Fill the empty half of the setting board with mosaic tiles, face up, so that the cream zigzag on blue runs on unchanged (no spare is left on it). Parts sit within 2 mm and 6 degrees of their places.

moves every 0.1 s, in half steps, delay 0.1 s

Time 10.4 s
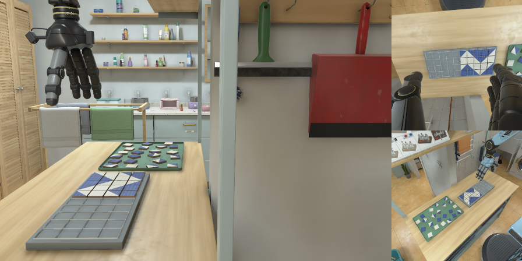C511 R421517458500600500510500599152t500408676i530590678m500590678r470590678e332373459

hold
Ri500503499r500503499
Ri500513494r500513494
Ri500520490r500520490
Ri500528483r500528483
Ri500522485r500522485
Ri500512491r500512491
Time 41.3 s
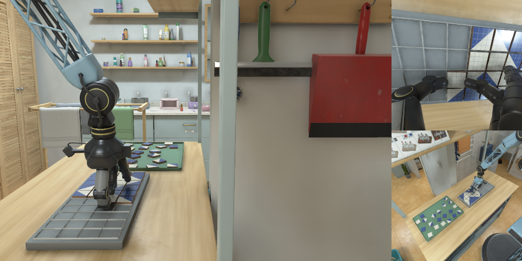C511 R441586458499599514498486599032t500470658i530609669m500525660r470614666e375424434

hold
Rm500497499
R500500500498500500500t500501500m500499500r500501500
Rt500499500i500500501m500501500r500499500
R500500500498500500500r500499500
R500498500498500500500t500498500i500499501m500502500r500499501
Rt500497500i500505496m500504500r500503498
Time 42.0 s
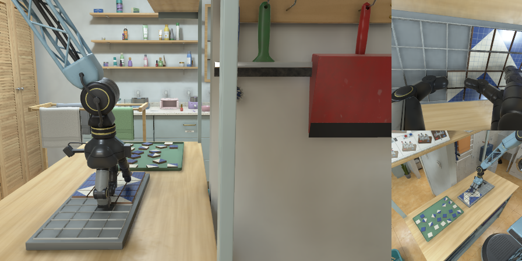C511 R441586458499599513498487599033t500470658i530610669m500526661r470613666e376423435

R500494502t500498500i500508494r500508494
R498490500i500511491r500509493
R500486500i500510492r500508493
R500480500i500507494
R500472502m500500499r500503497
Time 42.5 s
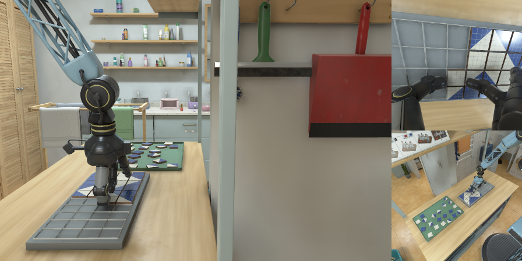C511 R441584458499599512498488599038t500468658i530622660m500530661r470621660e375421436

R501466518500504500500i500502498r500505496
R504466540498508498500
R508472566498510500500
R509476584498514500500r500501499
R507484596498516500500
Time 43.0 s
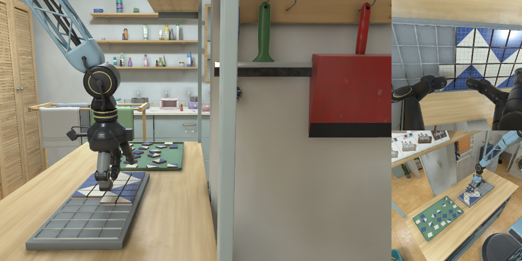C511 R442577466501599511502488599038t500468658i530624657m500530660r470625657e374415442

R510486606498518500500
R512490611498520500500
R512492609498520500500
R510494610498520500500
R510496610498522500500
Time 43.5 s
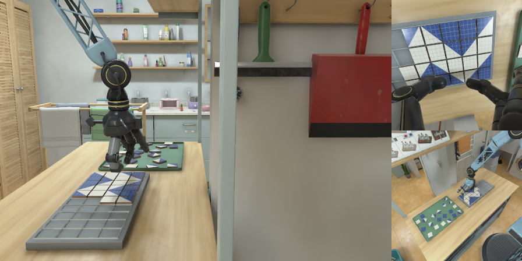C511 R445573496502600509521490597039t500468658i530624657m500530660r470625657e379411469

R510498612498522500500
R510498610498522500500
R510498610498522500500
R510502608498522500500
R510504610498522500500
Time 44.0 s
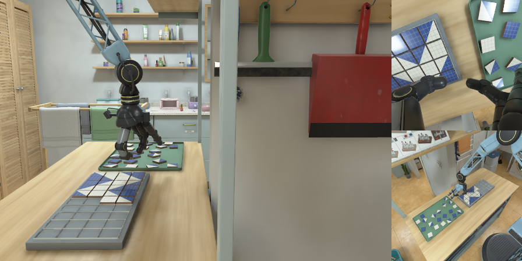C511 R448573524503600507541492591039t500468658i530624657m500530660r470625657e380413493

R510504610498522500500
R510504610498522500500e495522594
R510506610498520500500e493526591
R510508610498520500500e493532587
R512508609500520500500e493536583
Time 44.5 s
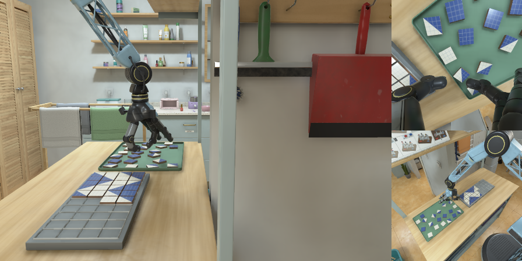C511 R451575553503600504558495581039t500468658i530624657m500530660r470625657e380420517

R510512608500520500500
R510514606500518500500
R509516596498516500500
R509516584500514500500
R506516566500508500500
